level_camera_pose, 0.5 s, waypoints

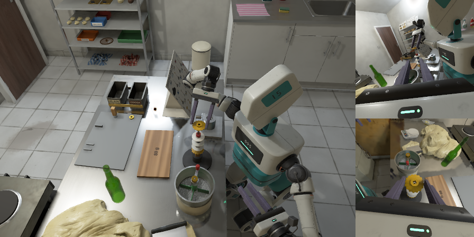R 76 901 827, -26 73 -64, -93 0 38, 65. L 232 882 467, -40 7 91, 90 18 39, 32. Base. Camera 1210, -2 72 69, 100 3 0
R519725457474573436407500538065 L558721367460507591590518539032 B500500500

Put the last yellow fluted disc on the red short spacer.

R519729456473572436408500538056 L558721367459507591590518539032
